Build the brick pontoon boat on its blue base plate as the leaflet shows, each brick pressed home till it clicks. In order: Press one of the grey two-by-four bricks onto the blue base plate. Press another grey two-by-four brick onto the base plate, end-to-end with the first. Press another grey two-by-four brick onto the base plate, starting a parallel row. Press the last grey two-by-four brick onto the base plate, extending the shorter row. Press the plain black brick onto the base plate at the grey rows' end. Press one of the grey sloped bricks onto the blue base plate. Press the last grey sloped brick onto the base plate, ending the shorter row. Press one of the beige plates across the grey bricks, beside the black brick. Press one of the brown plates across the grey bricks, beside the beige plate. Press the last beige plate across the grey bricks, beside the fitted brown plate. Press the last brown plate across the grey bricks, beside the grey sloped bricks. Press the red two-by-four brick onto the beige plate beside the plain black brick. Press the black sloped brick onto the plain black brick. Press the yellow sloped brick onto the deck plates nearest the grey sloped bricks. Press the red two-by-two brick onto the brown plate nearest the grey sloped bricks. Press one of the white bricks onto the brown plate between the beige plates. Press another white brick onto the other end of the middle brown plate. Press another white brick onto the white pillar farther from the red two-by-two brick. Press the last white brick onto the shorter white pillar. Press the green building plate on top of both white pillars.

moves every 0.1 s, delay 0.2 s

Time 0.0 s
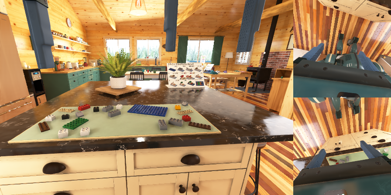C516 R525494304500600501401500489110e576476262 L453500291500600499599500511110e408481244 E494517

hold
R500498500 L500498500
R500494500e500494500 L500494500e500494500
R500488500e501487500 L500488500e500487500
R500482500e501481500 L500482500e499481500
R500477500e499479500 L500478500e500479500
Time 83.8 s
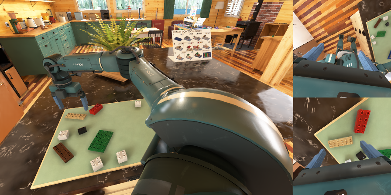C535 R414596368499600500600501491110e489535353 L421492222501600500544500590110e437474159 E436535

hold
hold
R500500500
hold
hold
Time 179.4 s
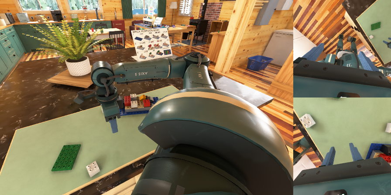C535 R468592334499600500457500590046e539541358 L421493222501600500544500590110e437474159 E436535

R483506453499491500500
R486509461499492500500
R489511470499494500500
R494512483500497500500
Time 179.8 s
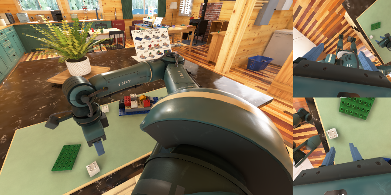C535 R461593316500600500446500584046e519542360 L421493222501600500544500590110e437474159 E436535

R498511493500498500500
R499507498
hold
hold
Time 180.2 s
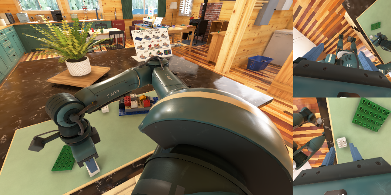C535 R457598305500600500439500579046e510545359 L421493222501600500544500590110e437474159 E436535

hold
hold
R500506500500499500500
R499512500
R499514500500499500500
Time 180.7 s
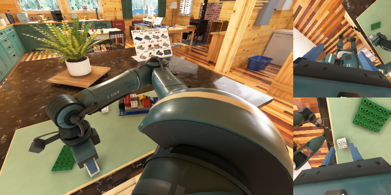C535 R457599305500600500439500579046e509545359 L421493222501600500544500590110e437474159 E436535

R499511500
R500509500
R500507500500500500460
R500505500500500500460
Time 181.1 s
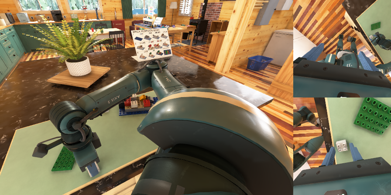C535 R457604305500600500438500578046e509547359 L421493222501600500544500590110e437474159 E436535

R500504500500500500460
R500502500500500500465
hold
hold
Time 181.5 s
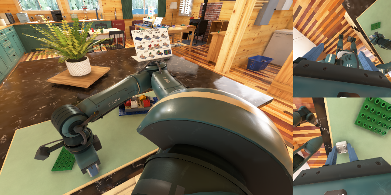C535 R457606305500600500438500578031e509548359 L421493222501600500544500590110e437474159 E436535

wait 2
R500494500
R501484502500502500500
R502473507500504500500e508484503
R504468515500505500500
R507468527500506500500
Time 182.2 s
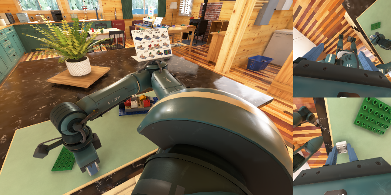C535 R457603305500600500439500579031e510547359 L421493222501600500544500590110e437474159 E436535

R510473537500507500500
R513480544500508500500
R514487548500508500500
R514493549500507499500
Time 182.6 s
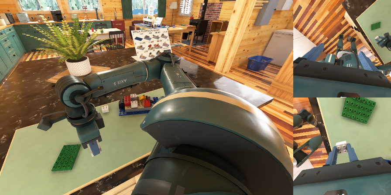C535 R459592313499600500445500583031e521541360 L421493222501600500544500590110e437474159 E436535

R514497550501507499500
R514499550501507500500
R514500550501507500500
R514500549500507500500
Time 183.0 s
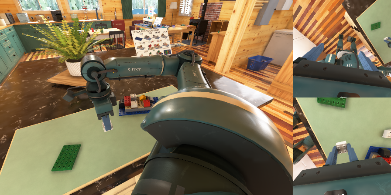C535 R465586336500600499456501590031e537540359 L421493222501600500544500590110e437474159 E436535

R514500550500508500500
R514500550501508500500
R514501549501507500500
R514501549501507500500
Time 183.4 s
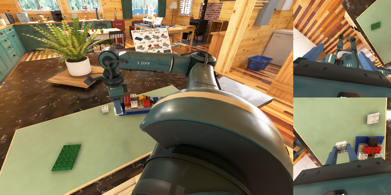C535 R471586358499600499466501594031e546540356 L421493222501600500544500590110e437474159 E436535

R514501549501507500500
R513502547501507500500
R512503544500507500500
R510504537500506500500
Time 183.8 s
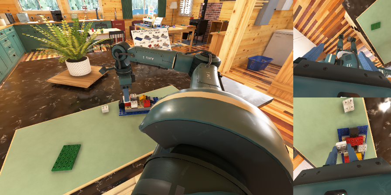C535 R477587379499600499476501597031e549540355 L421493222501600500544500590110e437474159 E436535

R508505529501504500500
R505507518501502500500
R502508508
R500506503500501500500
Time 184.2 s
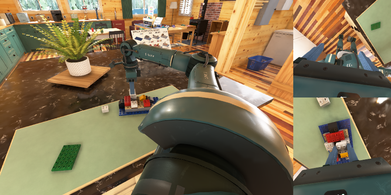C535 R481588395499600499484501599031e546540356 L421493222501600500544500590110e437474159 E436535

hold
hold
R500500499
hold
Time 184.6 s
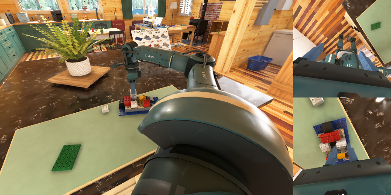C535 R482591397499600499486501599031e545540357 L421493222501600500544500590110e437474159 E436535

hold
hold
R500502500
R499504499
R500505499
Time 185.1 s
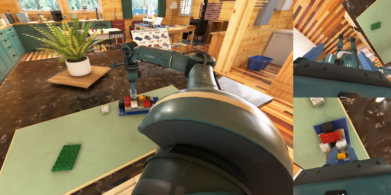C535 R482591397499600499486501599031e546540356 L421493222501600500544500590110e437474159 E436535

R500505500
R499503501
R498502501
R499502500
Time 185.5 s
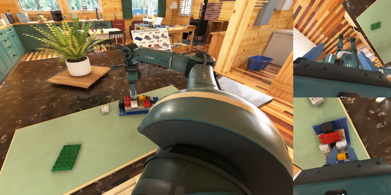C535 R482592397499600499486501599031e546541357 L421493222501600500544500590110e437474159 E436535

R501502498
R501505499
R500509500
R500512500500499499500
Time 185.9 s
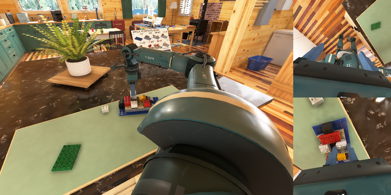C535 R481593397498600500486500599031e546541357 L421493222501600500544500590110e437474159 E436535

R500514500
hold
hold
hold
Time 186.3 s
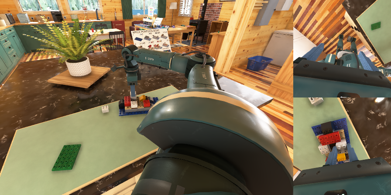C534 R481594398498600501485499599031e545541357 L421493222501600500544500590110e436474159 E436535

R500507500
R500502500499500499510
R500501500
hold
hold
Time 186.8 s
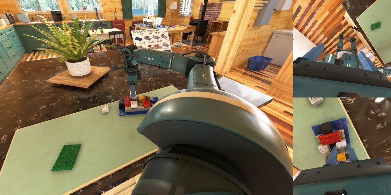C535 R481593397499600500485499599032e546541357 L421493222501600500544500590110e437474159 E436535

R500498500
R500492500
R498486500
R491486496500499500500
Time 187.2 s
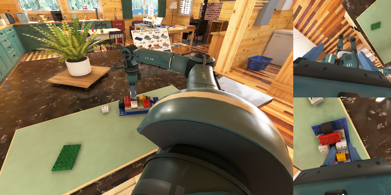C535 R481594397499600500485500599041e545541357 L421493222501600500544500590110e437474159 E436535

R481489491500498500500
R469494486500496500500e480497505 Le500500500
R460497483500495500500
R455499481500495500500
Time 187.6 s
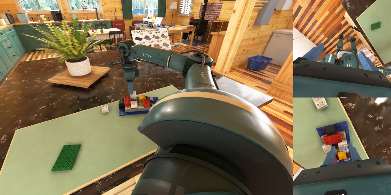C535 R477588395499600500484500599041e543541357 L421493222501600500544500590110e437474159 E436535

R454502479500495500505
R455508480500495500500
R460514482500495500500
R471520487500496500500
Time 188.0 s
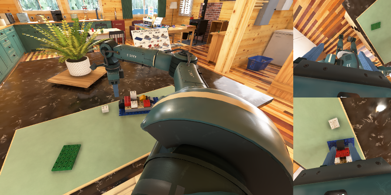C535 R460587387499600500477500597045e530540360 L421493222501600500544500590110e437474159 E436535

R482523492500497501500
R492520496500498501500
R498513499
R500506500500499500500
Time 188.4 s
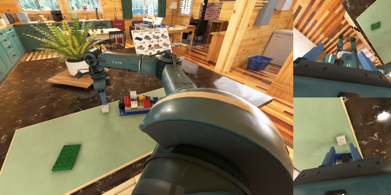C535 R447595381499600500471500596046e519543360 L421493222501600500544500590110e437474159 E436535

R500503500
hold
hold
hold
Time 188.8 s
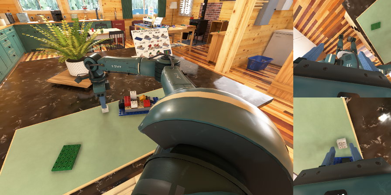C535 R446599381499600500469500595046e519544360 L421493222501600500544500590110e437474159 E436535

R500506500
R501512500
R501514500
R500511500
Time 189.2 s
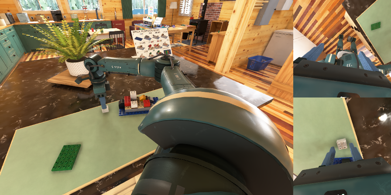C535 R446600381499600500469500595046e519544360 L421493222501600500544500590110e437474159 E436535

R500509500
R499507500500500500460
R500505500500500500460
R500503500500500500460
